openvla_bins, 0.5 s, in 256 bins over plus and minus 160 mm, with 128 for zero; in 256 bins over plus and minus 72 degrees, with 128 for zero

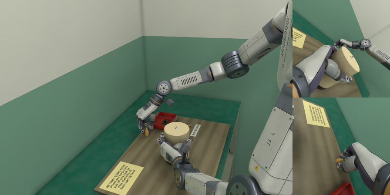R 2 157 1184, 6 90 43, -94 20 -29, 4, tips 15 34 124, 16 61 125, 6 44 69, -10 40 61, -21 40 55. L 122 159 1004, 42 -41 81, 91 13 -40, 95, tips 15 10 123, 21 -102 125, 4 -99 126, -13 -99 122, -28 -100 105. Base. Camera 696, -6 -90 -43

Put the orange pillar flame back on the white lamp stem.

139 71 78 128 128 128 0 128 128 128 128 128 128 128 128 125 128 129 126 128 130 126 128 128 128 128 128 128 215 128 128 128 128 128 128 128 128 128 128 128 128 128 128 128 128 128 128
